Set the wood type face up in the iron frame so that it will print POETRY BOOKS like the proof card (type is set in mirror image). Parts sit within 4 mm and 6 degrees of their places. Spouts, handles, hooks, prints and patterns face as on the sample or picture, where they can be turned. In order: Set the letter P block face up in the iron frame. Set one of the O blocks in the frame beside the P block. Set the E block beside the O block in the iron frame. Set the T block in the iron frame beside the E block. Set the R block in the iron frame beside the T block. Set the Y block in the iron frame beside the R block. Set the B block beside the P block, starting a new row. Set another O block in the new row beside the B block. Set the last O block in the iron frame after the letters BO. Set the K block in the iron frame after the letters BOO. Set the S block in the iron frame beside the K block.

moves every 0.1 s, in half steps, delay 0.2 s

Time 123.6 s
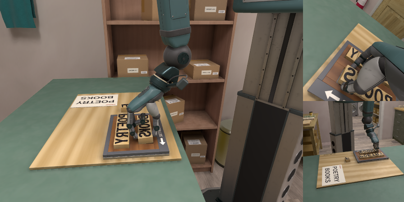C523 R492575372508598483401506492025t514518625i515571626m506544566e510434384

R504506501496500509500
hold
R502502500500500502500
hold
R500500500
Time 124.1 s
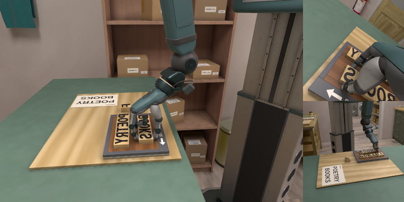C523 R493576372500598481400499492025t514518625i515571626m506544566e510438384

Rt501505499i501495499
Rt500502500i500498500
R500502500t500499500i500501500
R500500500t500497500i500503500
R500496500t500495500i500505500
R500488500t500488499i500514499m500499503
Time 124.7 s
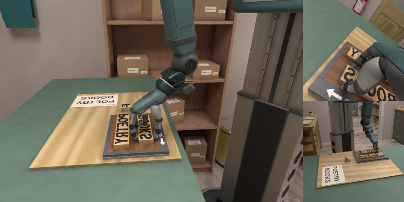C523 R493576372500598481400499492027t514517625i515572626m506544566e510438384

R502478500t501493500i500511500m500499505
R511458498500498500500t501497500i500506500m500500506
R520438494
R534424490500494500500m500500503
R545420488500492500500t500501500
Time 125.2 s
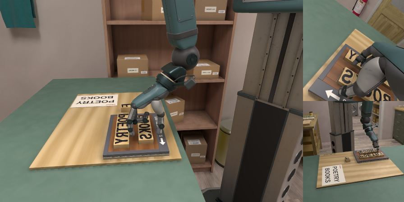C523 R494569372500598481400499491041t515508625i515585626m506544572e511429384

R549428487500492500500
R547444487500492500500
R537464487500492500500
R526478491
R513490494
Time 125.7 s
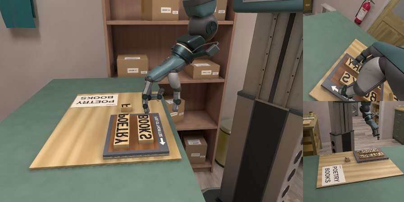C523 R506551369501598481401498484040t515509625i515585626m506543574e518413380

hold
hold
hold
R500500498500500500500
hold
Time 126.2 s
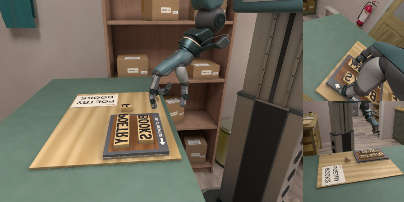C523 R508549368502598480402498482040t515509625i515585626m506543574e519412380

R500500500
hold
hold
hold
hold
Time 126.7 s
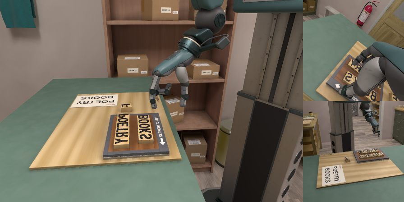C523 R508549368502598480402498482040t515509625i515585626m506543574e519412380

done
